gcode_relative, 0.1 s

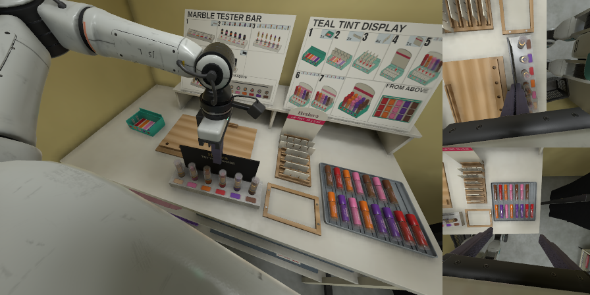R 420 -310 1131, 0 0 -100, 0 -100 0, 128. L 374 173 968, -2 0 -100, -97 -23 2, 2. Base. Head 28 49. Camera 138 36 1336, 57 31 -76, 47 -88 0

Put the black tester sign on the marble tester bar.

T2 G91 G1 X0.1 Y0.0 Z0.0 A-0.1 B0.3 C-0.2 S0.0
